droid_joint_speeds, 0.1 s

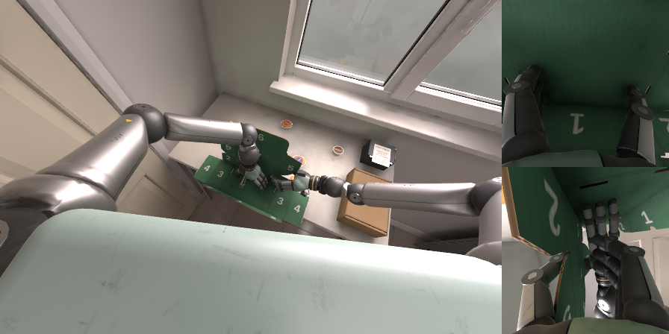R joints 62 51 -124 101 19 15 -31, 448 -67 89, 27 88 -38, -94 33 10, 32, tips 0 -31 145, 23 19 147, 0 19 147, -23 19 147. L joints 69 18 -105 89 -67 -20 50, 449 50 17, 2 -2 -100, 34 94 -1, 126, tips 0 76 145, 23 -74 147, 0 -74 147, -23 -74 147. Torso joints 896. Base. Head 7 61. Camera 116 6 755, 48 6 -88, 12 -99 0

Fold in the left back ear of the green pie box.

[0.01, -0.01, 0.01, -0.02, -0.01, 0.01, 0.02, 0.79, 0.000, 0.000, 0.000, 0.000, 0.000, 0.000, 0.000, 0.000, 0.000, 0.000, 0.000, 0.000, 0.00, 0.00, 0.00, 0.00, 0.00, 0.00, 0.00, 0.08, 0.000, 0.000, 0.000, 0.000, 0.000, 0.000, 0.000, 0.000, 0.000, 0.000, 0.000, 0.000, 0.000, 0.000, 0.000, 0.00, 0.00, 0.00]
